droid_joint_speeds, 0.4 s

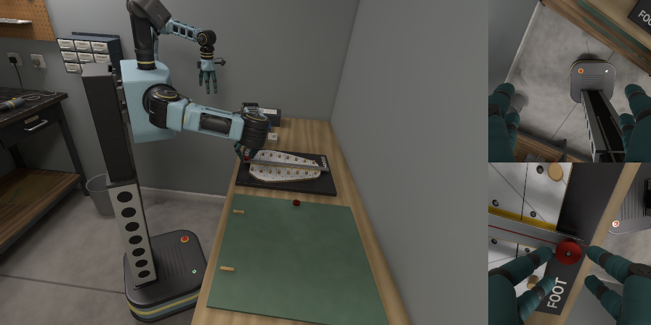R joints 81 36 -96 107 -100 77 85, 428 -78 62, 2 8 -100, -98 22 0, 35, tips 18 -26 131, 19 26 131, -19 25 131, -19 -24 131. L joints -10 128 32 128 -50 80 -41, 342 229 292, 0 0 -100, 0 -100 0, 112, tips 19 66 131, 19 -66 131, -19 -66 131, -19 66 131. Torso joints 746. Base. Camera -20 -1023 678, 36 77 -54, 92 -39 5

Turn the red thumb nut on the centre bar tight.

[0.04, -0.02, -0.05, -0.01, 0.15, 0.09, -2.20, 0.69, 0.000, 0.000, 0.000, 0.000, 0.000, 0.000, 0.000, 0.000, 0.000, 0.000, 0.000, 0.000, 0.00, 0.00, 0.00, 0.00, 0.00, 0.00, 0.00, 0.00, 0.000, 0.000, 0.000, 0.000, 0.000, 0.000, 0.000, 0.000, 0.000, 0.000, 0.000, 0.000, 0.000, 0.000, 0.000, 0.000]
